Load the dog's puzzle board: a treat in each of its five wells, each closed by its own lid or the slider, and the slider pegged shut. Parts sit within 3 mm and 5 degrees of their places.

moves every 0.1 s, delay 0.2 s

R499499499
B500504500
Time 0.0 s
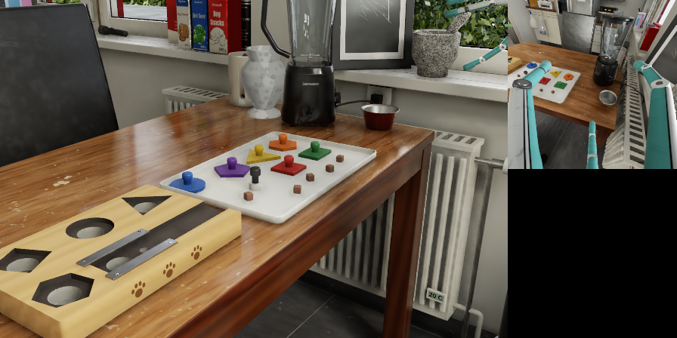C520 R618532573414537534548538579175t500404700i583548700m417548700e682538464

B500515500
B500530500
B500545500
B500556500
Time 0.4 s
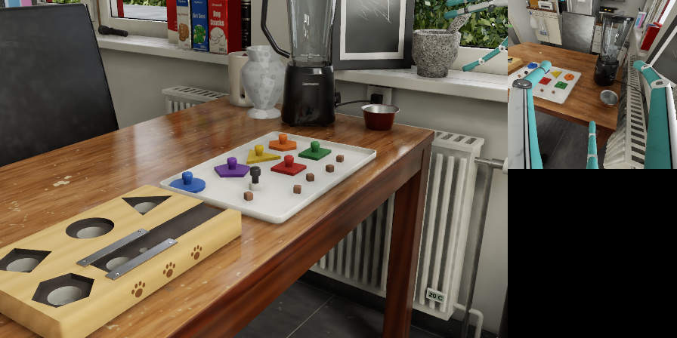C520 R616533571414537534548539579175t500404700i583548700m417548700e679538460

B500563501
B500564501
B500561500
B500553500
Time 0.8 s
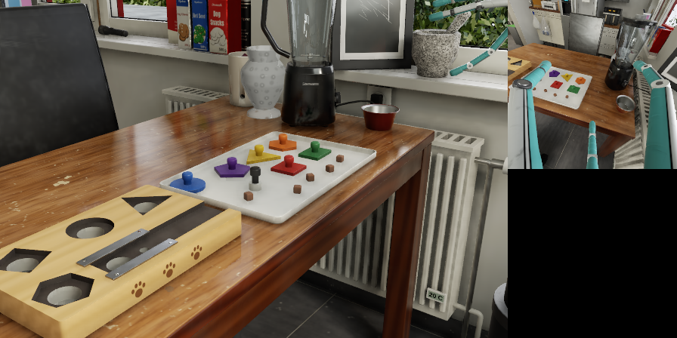C520 R599532548414537534548538579175t500404700i583548700m417548700e664538439

B500543500
B500529500
B500514500
hold
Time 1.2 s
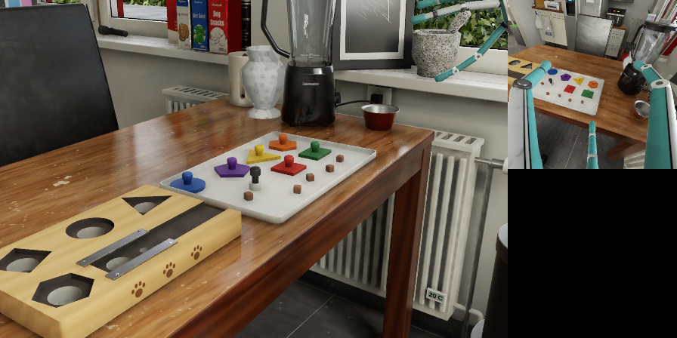C520 R587531533414537534548538579175t500404700i583548700m417548700e653538426

hold
hold
hold
hold
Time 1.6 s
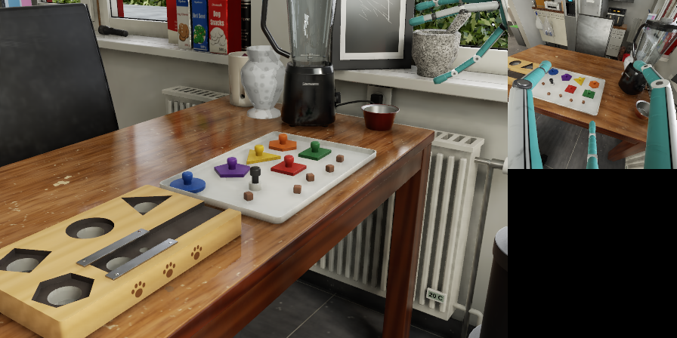C520 R589533535414537534548538579175t500404700i583548700m417548700e653538426

hold
hold
hold
hold
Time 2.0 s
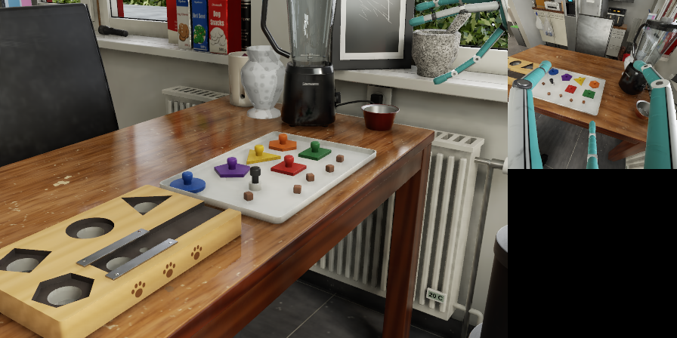C520 R588532534414537534548538579175t500404700i583548700m417548700e652538425

hold
R496501499501501498500t500504500i496498500m504498500
R493503499502502495500t500510500i491495500m508495500
R488507499504502491500t500512500i490494500m510494500
